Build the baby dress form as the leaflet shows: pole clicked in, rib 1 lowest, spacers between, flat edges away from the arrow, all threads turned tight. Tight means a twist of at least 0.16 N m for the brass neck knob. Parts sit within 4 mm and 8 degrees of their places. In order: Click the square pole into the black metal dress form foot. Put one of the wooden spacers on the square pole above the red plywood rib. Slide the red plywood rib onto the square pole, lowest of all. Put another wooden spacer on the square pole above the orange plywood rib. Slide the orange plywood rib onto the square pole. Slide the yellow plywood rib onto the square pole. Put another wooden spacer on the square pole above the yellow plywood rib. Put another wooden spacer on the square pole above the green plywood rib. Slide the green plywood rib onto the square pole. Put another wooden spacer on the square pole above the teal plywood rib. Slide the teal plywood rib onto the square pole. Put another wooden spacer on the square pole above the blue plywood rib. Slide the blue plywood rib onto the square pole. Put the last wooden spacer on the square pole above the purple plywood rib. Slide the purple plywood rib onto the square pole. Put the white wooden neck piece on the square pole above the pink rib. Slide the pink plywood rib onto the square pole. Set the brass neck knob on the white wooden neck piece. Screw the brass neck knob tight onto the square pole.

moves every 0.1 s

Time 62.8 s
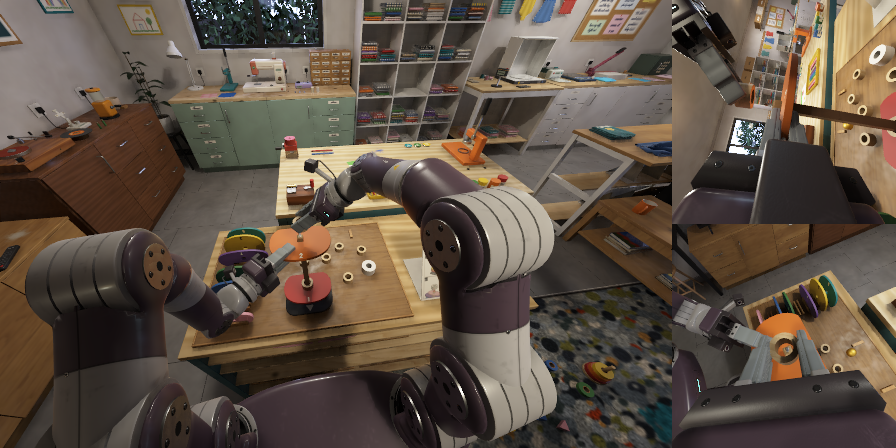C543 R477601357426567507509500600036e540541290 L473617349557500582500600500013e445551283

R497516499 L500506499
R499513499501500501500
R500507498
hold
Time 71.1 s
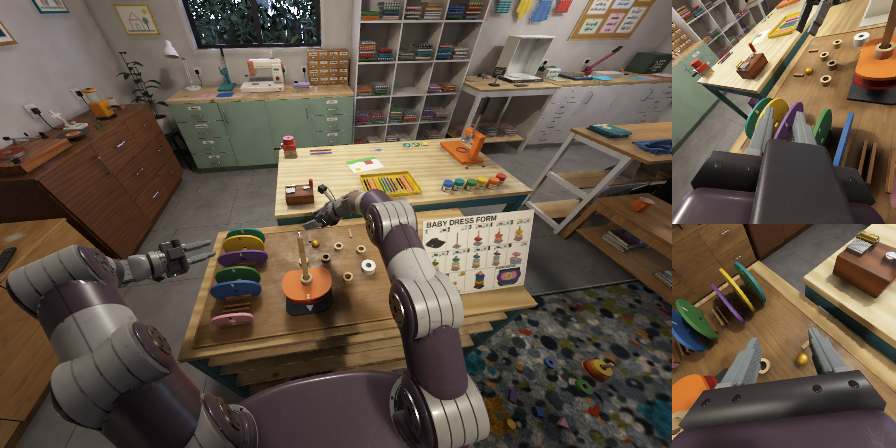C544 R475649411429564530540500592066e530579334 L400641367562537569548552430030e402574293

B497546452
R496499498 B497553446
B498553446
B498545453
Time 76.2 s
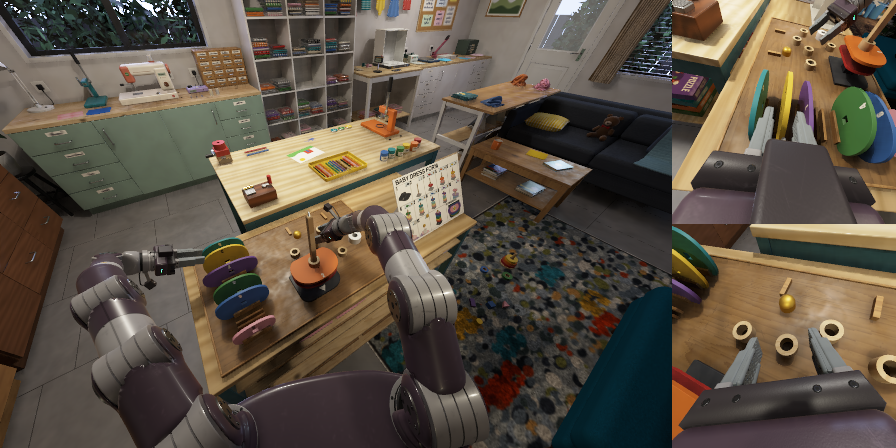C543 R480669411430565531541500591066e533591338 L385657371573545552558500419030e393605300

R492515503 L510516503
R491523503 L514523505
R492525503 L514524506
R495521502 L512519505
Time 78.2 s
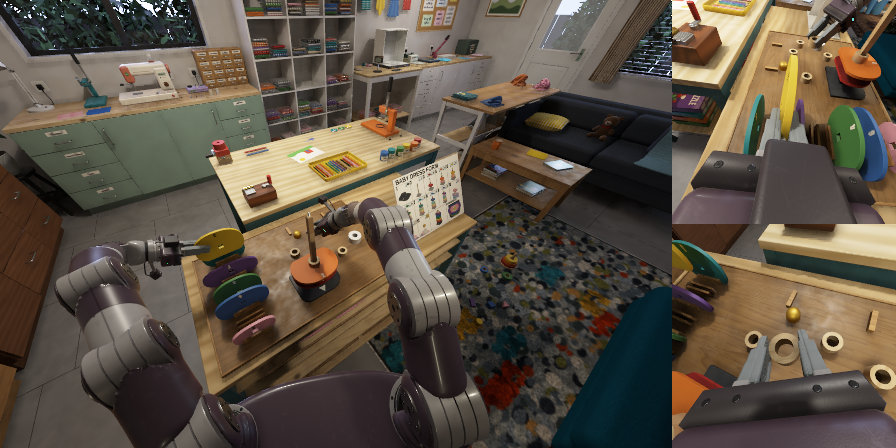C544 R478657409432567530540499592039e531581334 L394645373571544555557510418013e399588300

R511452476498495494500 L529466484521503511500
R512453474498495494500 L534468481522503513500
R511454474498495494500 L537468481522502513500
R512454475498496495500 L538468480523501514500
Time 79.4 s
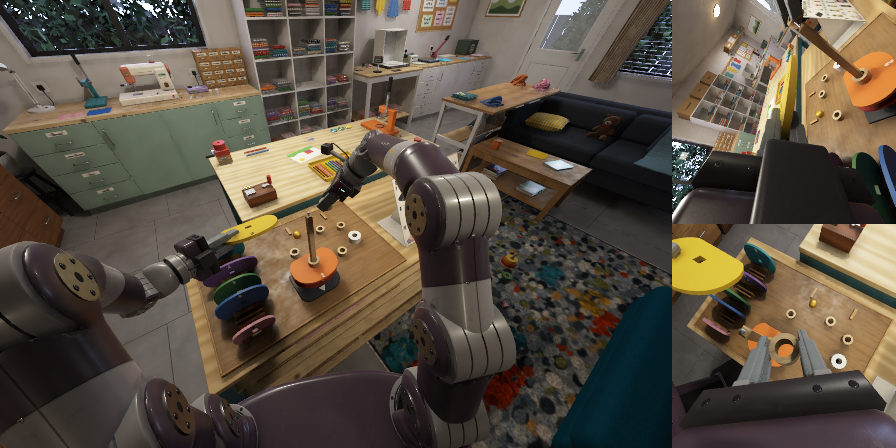C543 R493601380444582516523496597039e540545304 L439606351549515586519594473013e439544269

R507461465496496494500e502489477 L538470478522499514500e525485477
R504470469497497495500e501489479 L531476481518500512500e520490481
R502479476498497496500 L522482485513500509500
R501489487 L512490492508500505500
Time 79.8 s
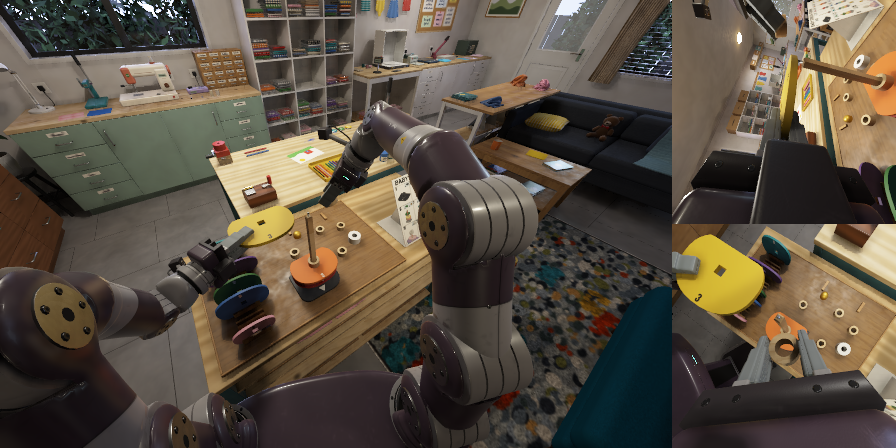C543 R496588368450586510518499598039e541541296 L452596344546502589501600497013e448539260

R500495495499499499500
R500499499 L501499500
hold
hold
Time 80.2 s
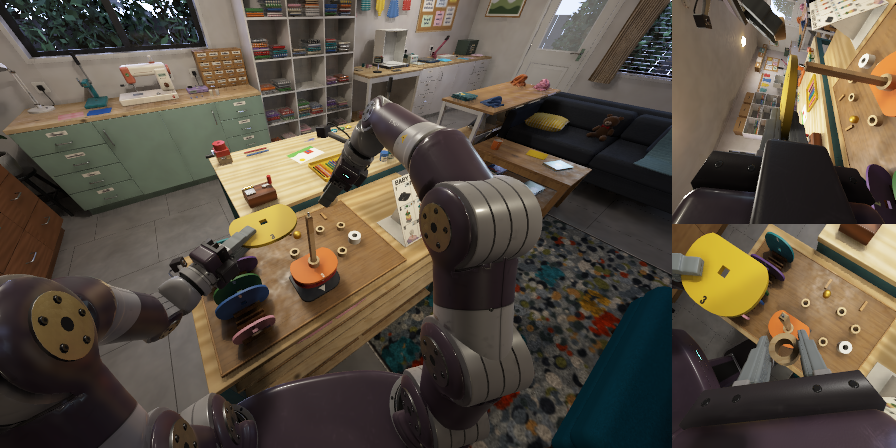C543 R496587367450586509517500598039e541540295 L453595343546500589500600500013e449539259

hold
hold
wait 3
R499499499 L500499499
hold
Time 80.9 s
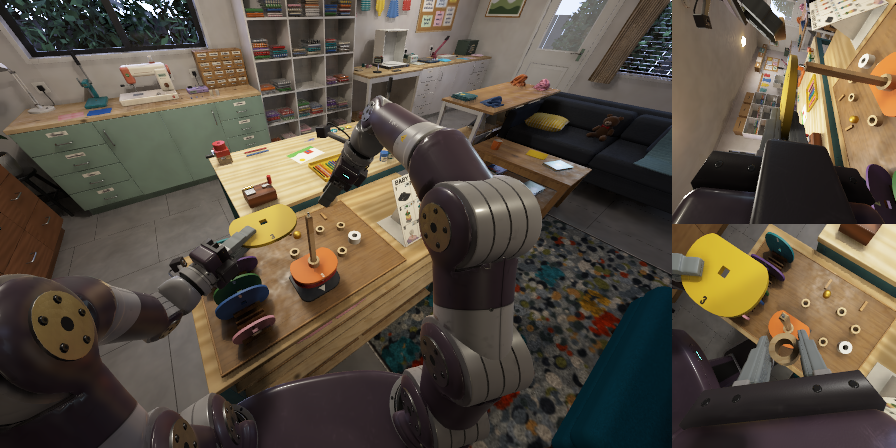C543 R495587367450586509517500598039e541540295 L453595343546500589500600500013e449539259

hold
hold
L508499505
L518500511
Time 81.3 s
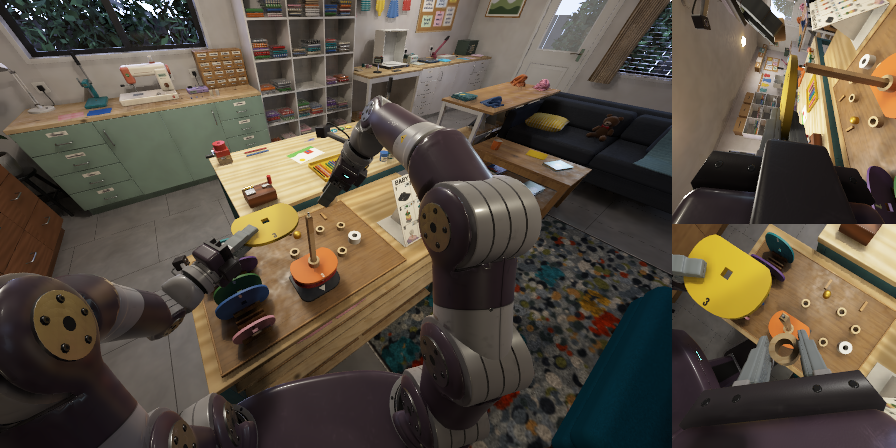C543 R495587367450586509517500598039e541540295 L455595345546500589500600500013e449539259

L529500518
L538500523
L543500526
L542501525
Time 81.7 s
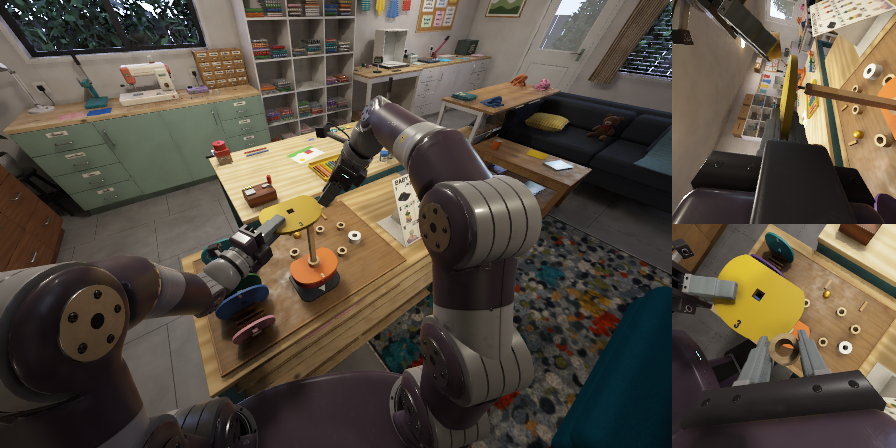C543 R495587367450586509517500598039e541540295 L470596356546500589500600500013e451540264

L534500520500501500500
Re500501500 L524499514e505499516
L512499506
L504499501
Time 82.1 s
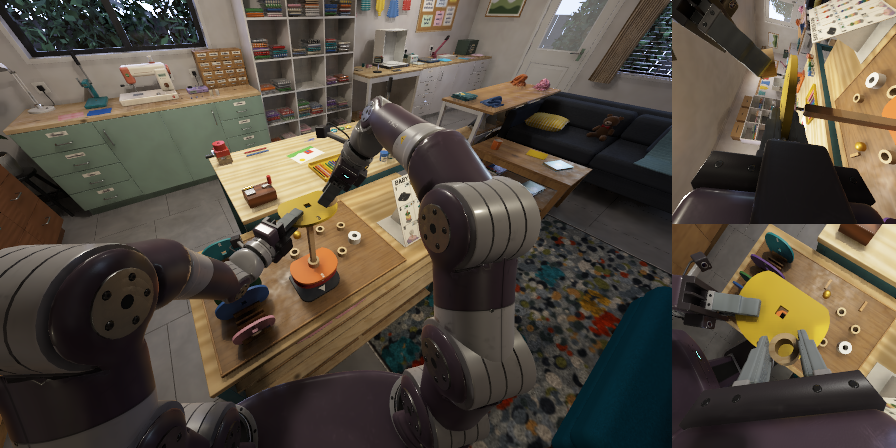C543 R495588367450586509517500598039e540541295 L479596361547500588500600500013e453540270

hold
hold
hold
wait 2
L500503499
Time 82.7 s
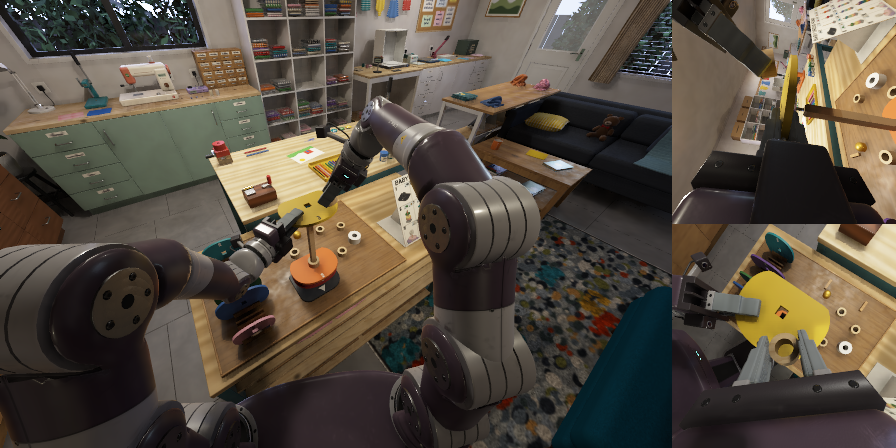C543 R495587367450586509517500598039e541541295 L479596361547500588500600500013e453540270

R499499499 L499508499
R495501500500500503500 L499513499500499499500
R489504501501500507500 L499515499
R482506503503500512500 L500516498
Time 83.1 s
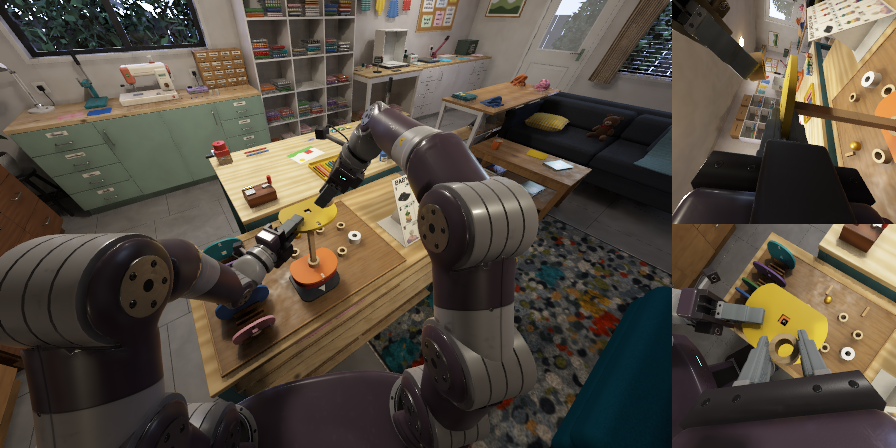C543 R492589368445583510517500599039e540541296 L478602361546500589501600500013e453543274

R477507504503500516500 L500515498
R474509504503500518500 L500517498
R476511504503500517500 L500518499
R483515503503500512500 L500516499
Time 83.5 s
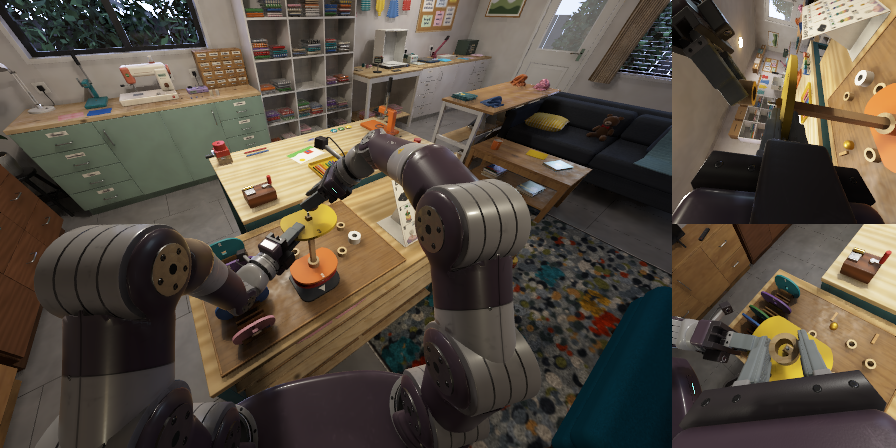C543 R482593370427568512517501599039e540543297 L478610361546500589501600500013e453546281

R491517501502500507500 L500512499
R497516499 L500506499
R499512498
R500506499
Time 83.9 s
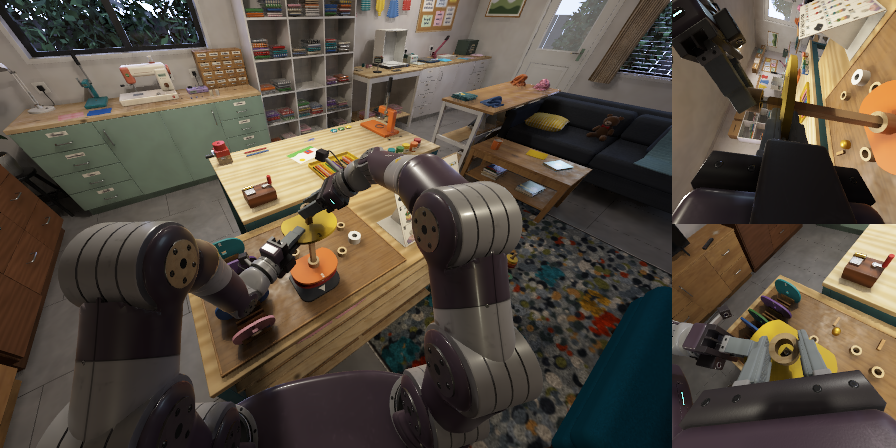C543 R480599370425565513517500599039e540544298 L478612361546500589501600500013e453549285

hold
hold
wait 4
R500501499 L500508499
R500503499 L500518499
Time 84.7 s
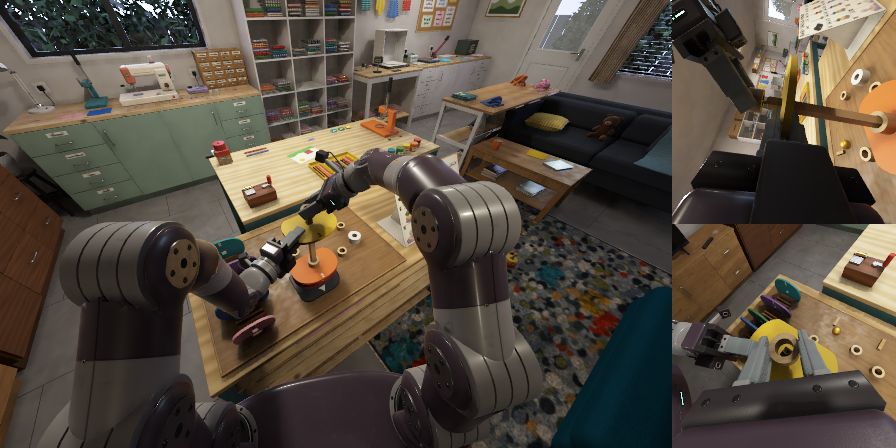C543 R480600370425565513517500599039e540544298 L478613361546500589501600500013e453549286

R500507499 L500531499
R501510498 L500541499
R501511499 L499547499
R500511499 L499548499
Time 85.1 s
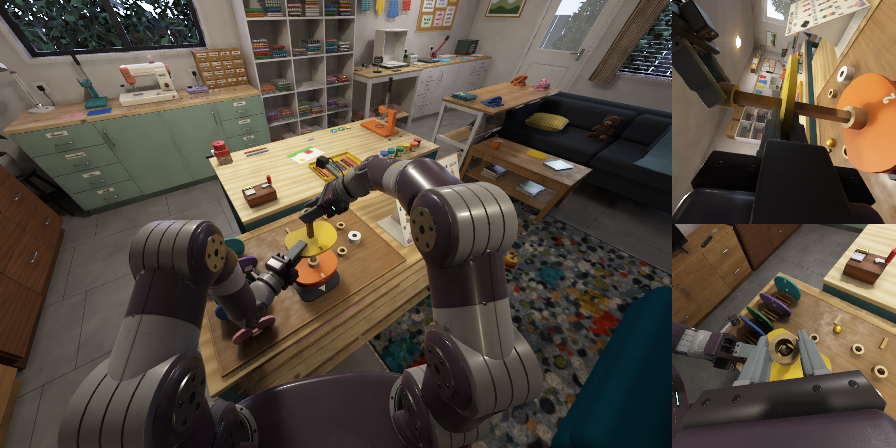C543 R481604370425565513517500599039e540545299 L478630361546500589501600500013e452562300

R500510498 L499547499
R500506499 L500546499
R500502499 L499539499
L499529499
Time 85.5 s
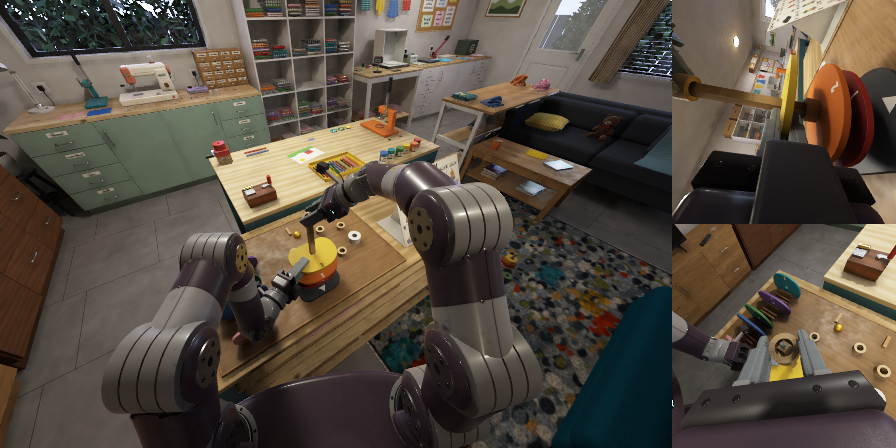C543 R481607370425565513517500599039e540546300 L478648361546499589501600500013e451581311

L499518499
L500509499
L500503499
hold
